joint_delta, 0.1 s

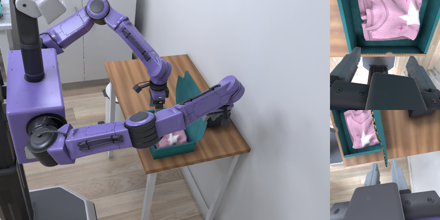R joints 112 20 66 44 -12 -106 -38, 654 -152 248, -1 34 -94, 100 5 1, 26. L joints 126 13 53 91 -29 -74 72, 499 16 144, 0 -8 -100, -10 -99 8, 94. Torso joints 676. Base. Camera 94 -995 1151, 30 68 -67, 95 -29 13

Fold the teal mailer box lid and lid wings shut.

L499509503502500498487493 B500500500
